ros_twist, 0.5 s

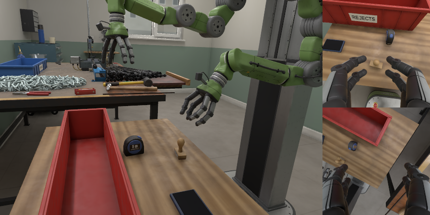R 657 -112 969, 2 12 -99, 49 -87 -9, 126, tips 18 -74 147, 18 74 147, -18 74 147, -18 -74 147. L 438 161 800, 63 6 -78, 9 -100 0, 45, tips 18 31 147, 18 -31 147, -18 -31 147, -18 31 147. Camera 786 819 1047, -32 -90 -28, -94 32 4

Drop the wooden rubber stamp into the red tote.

right_twist: {linear: {x: 0.001, y: -0.001, z: -0.050}, angular: {x: 0.00, y: 0.00, z: 0.00}}
right_gripper: {position: 0.126}
right_thumb: {thumb_x: 0.000, thumb_y: 0.000, thumb_z: 0.000}
right_index: {index_x: 0.000, index_y: 0.000, index_z: 0.000}
right_middle: {middle_x: 0.000, middle_y: 0.000, middle_z: 0.000}
right_ring: {ring_x: 0.000, ring_y: 0.000, ring_z: 0.000}
left_twist: {linear: {x: 0.000, y: 0.000, z: -0.050}, angular: {x: 0.00, y: 0.00, z: 0.00}}
left_gripper: {position: 0.046}
left_thumb: {thumb_x: 0.000, thumb_y: 0.000, thumb_z: 0.000}
left_index: {index_x: 0.000, index_y: 0.000, index_z: 0.000}
left_middle: {middle_x: 0.000, middle_y: 0.000, middle_z: 0.000}
left_ring: {ring_x: 0.000, ring_y: 0.000, ring_z: 0.000}
